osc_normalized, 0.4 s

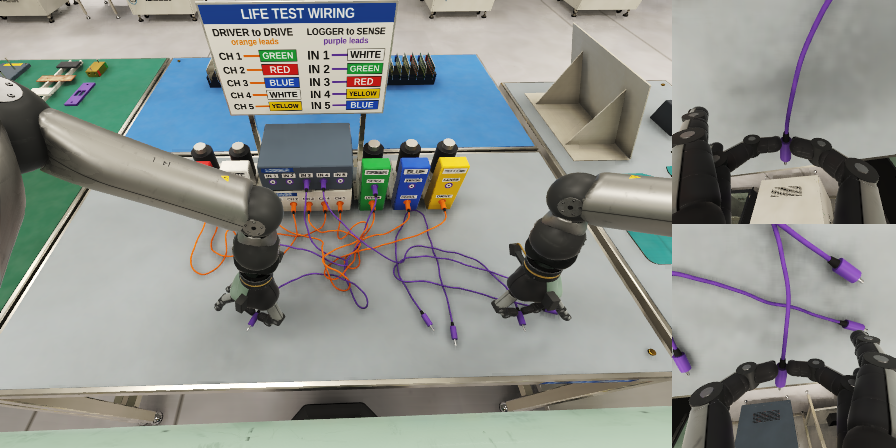R 353 -410 48, -21 -12 -97, 9 -99 11, 7, tips 0 -15 129, 23 80 144, 0 10 130, -23 88 141. L 368 163 47, -13 20 -97, -48 -87 -11, 7, tips 0 15 128, 23 -88 140, 0 -10 130, -23 -80 144. Base. Head -2 53. Camera 129 -4 694, 60 -2 -80, -3 -100 0

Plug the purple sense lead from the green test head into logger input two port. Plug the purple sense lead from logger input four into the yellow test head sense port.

[-0.006, -0.005, 0.000, 0.000, 0.000, 0.000, 1.00, 0.000, 0.000, 0.000, 0.000, 0.000, 0.000, 0.000, 0.000, 0.000, 0.000, 0.000, 0.000, 0.000, 0.000, 0.000, 0.000, 0.000, 0.000, 1.00, 0.000, 0.000, 0.000, 0.000, 0.013, 0.011, 0.000, 0.000, 0.000, 0.000, 0.000, 0.000, 0.000, 0.000, 0.000, 0.000, 0.000]
